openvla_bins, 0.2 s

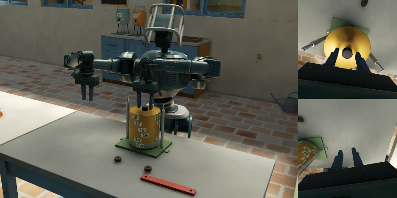R -308 -5 1568, -3 95 31, -94 -13 30, 28. L -19 34 1503, -3 95 32, -91 -16 38, 51. Base. Camera 727, 3 -95 -32

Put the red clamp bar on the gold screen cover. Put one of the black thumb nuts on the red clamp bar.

128 128 128 128 128 128 65 129 112 123 128 128 128 118 128 128 128
